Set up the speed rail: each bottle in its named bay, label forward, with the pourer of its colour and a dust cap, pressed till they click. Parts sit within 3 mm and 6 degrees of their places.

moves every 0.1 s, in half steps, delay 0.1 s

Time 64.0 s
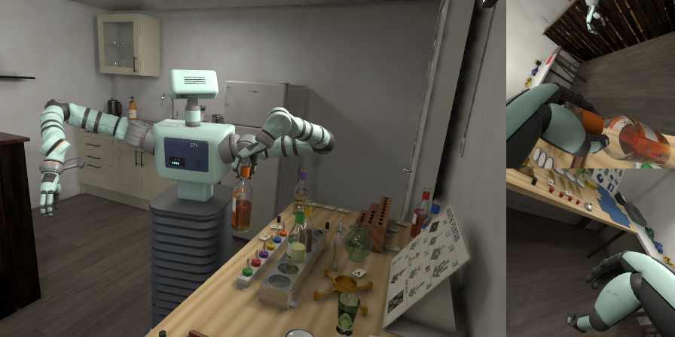C514 R351605493500600500519500402044t513511604i518568605m503568605e312537577 L502572500499600499591501542021t512477604i518443605m504444605e571549560

L571522450496500500500
L579530452
L582538458496500500500
L581540468
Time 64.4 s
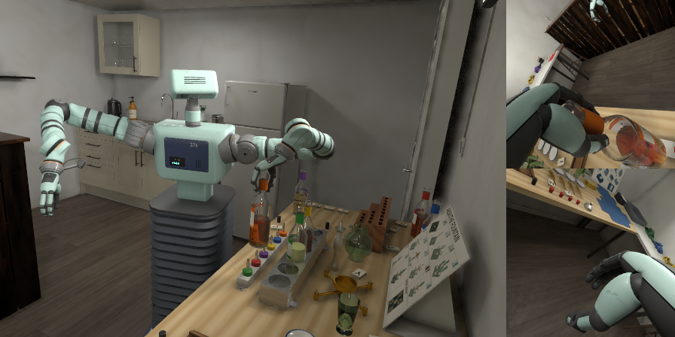C514 R351605493500600500519500402044t513511604i518568605m503568605e312537577 L519579489498600497591503542021t512477604i518443605m504444605e572556561

L580540478497498499500
L571532490497500499500
L560522499497500499500
L543510505
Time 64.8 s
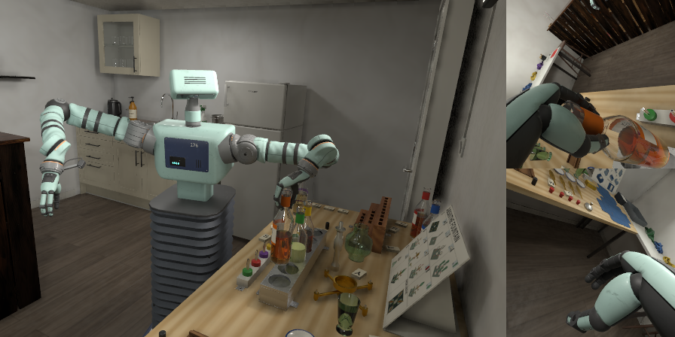C514 R351605493500600500519500402044t513511604i518568605m503568605e312537577 L535588485497600496591504542021t512477604i518443605m504444605e573564563

L526502508
L511496507
hold
Lt503481494
